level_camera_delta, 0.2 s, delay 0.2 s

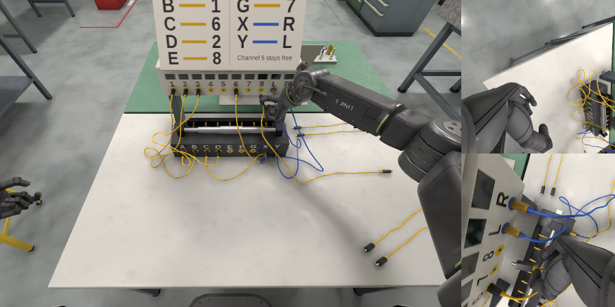R 98 467 551, -83 34 43, 39 92 1, 0, tips 13 30 90, 16 42 91, 5 38 52, -9 36 47, -18 35 42. L -438 437 232, 92 16 36, 17 -98 0, 23, tips 14 -15 91, 14 -64 92, 6 -37 62, -8 -34 55, -18 -33 50. Base. Head 0 53. Camera 674, 0 80 60, 100 0 0

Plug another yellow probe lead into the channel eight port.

R499509514501501502501t503513494i502489493m500500500r500499500l501499501 L500500500500500500501t500501501i500500500m500500500r500500499l500500500 B500500500
